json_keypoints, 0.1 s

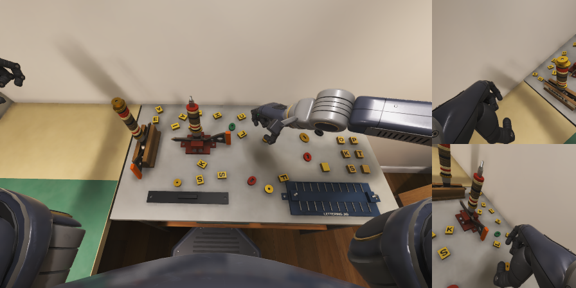R 423 -133 923, -6 12 -99, 89 45 0, 25, tips 16 19 106, 17 74 107, 7 44 74, -10 39 65, -21 38 58. L 419 498 1079, -1 -9 -100, -98 18 0, 26, tips 16 -19 107, 16 -75 108, 6 -44 74, -10 -40 66, -21 -39 59. Base. Head 1 60. Camera 99 1 1409, 50 1 -87, 2 -100 0
{"right": {"points": [429.6, -147.0, 1042.4, 402.8, -142.9, 923.4, 442.7, -123.0, 923.5], "thumb": [15.9, 19.4, 106.1], "index": [16.5, 74.1, 107.3], "middle": [6.6, 43.7, 73.7], "ring": [-9.8, 39.3, 64.8], "little": [-21.4, 38.1, 58.4]}, "left": {"points": [420.7, 508.8, 1198.7, 396.6, 502.2, 1079.1, 441.7, 494.2, 1079.2], "thumb": [16.4, -18.7, 106.7], "index": [16.4, -75.4, 108.1], "middle": [6.2, -43.6, 74.2], "ring": [-9.9, -39.9, 66.0], "little": [-21.1, -39.2, 59.4]}, "base": [0.0, 0.0, 0.000], "head": [0.016, 1.047]}

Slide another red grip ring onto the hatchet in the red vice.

{"right": {"points": [394.1, -154.5, 1008.3, 368.1, -154.7, 889.1, 406.0, -131.7, 889.0], "thumb": [16.1, 19.0, 106.5], "index": [16.6, 74.2, 107.2], "middle": [6.7, 43.6, 73.1], "ring": [-9.8, 40.4, 65.8], "little": [-21.3, 38.3, 59.1]}, "left": {"points": [420.9, 509.2, 1198.3, 397.0, 502.7, 1078.7, 441.7, 494.7, 1078.8], "thumb": [16.2, -19.1, 107.5], "index": [16.8, -75.4, 108.1], "middle": [6.2, -43.7, 73.9], "ring": [-9.9, -39.8, 66.0], "little": [-20.8, -39.3, 59.4]}, "base": [0.0, 0.1, 0.000]}
